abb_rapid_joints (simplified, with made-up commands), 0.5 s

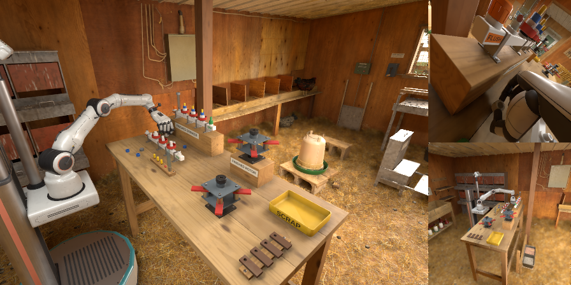R joints -29 51 52 -72 103 72, 753 218 881, 2 -4 -100, 37 -93 5, 10, tips 25 44 154, 25 88 156, 9 62 91, -14 58 81, -31 58 73. Torso joints 402. Base. Camera 76 -1236 1522, 56 72 -41, 79 -61 0
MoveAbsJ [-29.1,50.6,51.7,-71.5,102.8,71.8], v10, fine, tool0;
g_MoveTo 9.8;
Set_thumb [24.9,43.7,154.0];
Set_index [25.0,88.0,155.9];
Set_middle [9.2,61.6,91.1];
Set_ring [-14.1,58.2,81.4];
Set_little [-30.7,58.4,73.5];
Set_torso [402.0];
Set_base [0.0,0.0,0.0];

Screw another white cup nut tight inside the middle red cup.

MoveAbsJ [-28.2,40.0,55.9,-70.7,100.2,60.6], v300, fine, tool0;
g_MoveTo 0.0;
Set_thumb [25.5,53.0,150.2];
Set_index [26.9,78.7,151.6];
Set_middle [9.2,63.6,89.2];
Set_ring [-14.7,60.7,79.6];
Set_little [-30.4,58.7,72.5];
